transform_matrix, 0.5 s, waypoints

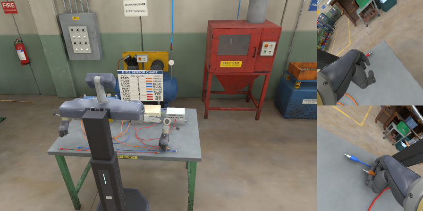R 190 -410 -6, -1 -3 -100, -98 18 0, 0, tips 17 37 105, 19 59 106, 7 44 68, -10 40 61, -21 40 55. L 219 502 64, 0 3 -100, 100 4 0, 8, tips 17 -30 106, 18 -64 107, 6 -43 74, -10 -41 66, -21 -39 59. Base. Camera -1164 -545 1232, 85 12 -51, 12 -99 -3
right matrix: -0.178 -0.984 -0.009 0.190 -0.983 0.178 -0.035 -0.410 0.036 0.002 -0.999 -0.006; gripper: 0.000; thumb: 0.017 0.037 0.105; index: 0.019 0.059 0.106; middle: 0.007 0.044 0.068; ring: -0.010 0.040 0.061; little: -0.021 0.040 0.055
left matrix: -0.039 0.999 0.003 0.219 0.999 0.039 0.031 0.502 0.031 0.004 -1.000 0.064; gripper: 0.008; thumb: 0.017 -0.030 0.106; index: 0.018 -0.064 0.107; middle: 0.006 -0.043 0.074; ring: -0.010 -0.041 0.066; little: -0.021 -0.039 0.059
base: 0.000 0.000 0.000

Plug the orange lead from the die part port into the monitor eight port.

right matrix: -0.178 -0.984 0.000 0.191 -0.983 0.178 -0.031 -0.408 0.030 -0.005 -1.000 0.004; thumb: 0.020 0.053 0.095; index: 0.022 0.043 0.097; middle: 0.007 0.044 0.063; ring: -0.010 0.041 0.057; little: -0.021 0.040 0.052
left matrix: -0.039 0.999 0.003 0.219 0.999 0.039 0.031 0.503 0.031 0.004 -1.000 0.063; index: 0.017 -0.064 0.107; middle: 0.006 -0.043 0.075; ring: -0.010 -0.041 0.065
